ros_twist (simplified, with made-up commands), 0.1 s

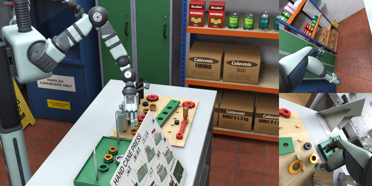R 346 -506 80, 0 0 -100, -45 -89 0, 49, tips 12 9 104, 20 70 106, 5 70 105, -8 34 55. L 489 277 246, 0 0 -100, -100 0 0, 81, tips 13 10 103, 18 -89 104, 3 -89 105, -11 -90 102. Base. Camera -357 -1832 1013, 43 77 -47, 87 -50 -3

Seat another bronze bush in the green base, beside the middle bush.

right_twist: {linear: {x: 0.007, y: 0.002, z: -0.040}, angular: {x: 0.00, y: -0.03, z: 0.00}}
right_gripper: {position: 0.049}
right_thumb: {thumb_x: 0.000, thumb_y: 0.000, thumb_z: 0.000}
right_index: {index_x: 0.000, index_y: 0.000, index_z: 0.000}
right_middle: {middle_x: 0.000, middle_y: 0.000, middle_z: 0.000}
right_ring: {ring_x: 0.000, ring_y: 0.000, ring_z: 0.000}
left_twist: {linear: {x: 0.000, y: 0.000, z: 0.000}, angular: {x: 0.00, y: 0.00, z: 0.00}}
left_gripper: {position: 0.081}
left_thumb: {thumb_x: 0.000, thumb_y: 0.000, thumb_z: 0.000}
left_index: {index_x: 0.000, index_y: 0.000, index_z: 0.000}
left_middle: {middle_x: 0.000, middle_y: 0.000, middle_z: 0.000}
left_ring: {ring_x: 0.000, ring_y: 0.000, ring_z: 0.000}
cmd_vel: {linear: {x: 0.000, y: 0.000}, angular: {z: 0.00}}
